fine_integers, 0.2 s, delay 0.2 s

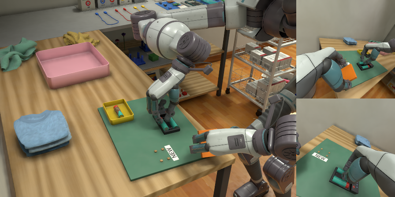R 669 -29 49, 1 8 -100, 99 -16 0, 0, tips 22 44 153, 24 71 155, 8 54 92. L 631 164 74, -20 -70 -69, -96 29 -1, 51, tips 20 -20 153, 30 -91 155, 7 -92 155. Base. Camera 1112 672 667, -40 -73 -55, -87 49 -1
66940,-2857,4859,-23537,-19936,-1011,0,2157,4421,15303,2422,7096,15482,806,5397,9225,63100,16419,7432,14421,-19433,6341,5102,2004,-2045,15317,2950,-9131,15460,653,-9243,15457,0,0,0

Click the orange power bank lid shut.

66967,-2909,3101,-23529,-19929,-1023,35,2160,4965,15195,2531,6533,15376,881,5343,8883,63099,16397,7440,14423,-19432,6342,3647,2544,-7225,13531,2972,-5914,14463,647,-7308,14874,2,2,-1
